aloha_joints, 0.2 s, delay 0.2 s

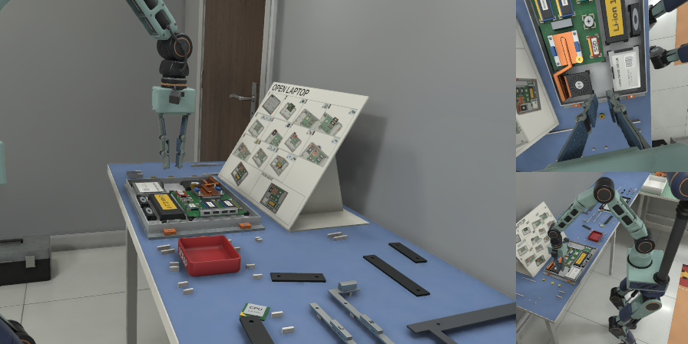R joints -4 33 -2 106 2 40 104, 513 23 70, 1 0 -100, -97 23 -1, 22. Torso joints 363. Base. Camera -89 -987 329, 65 73 -23, 76 -65 7
[-0.072, 0.580, -0.033, 1.847, 0.034, 0.706, 1.819, 0.16, 0.363, 0.000, 0.000, 0.000]

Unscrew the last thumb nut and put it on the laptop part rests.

[-0.082, 0.607, -0.221, 1.825, 0.193, 0.720, 2.289, 0.16, 0.363, 0.000, 0.000, 0.000]
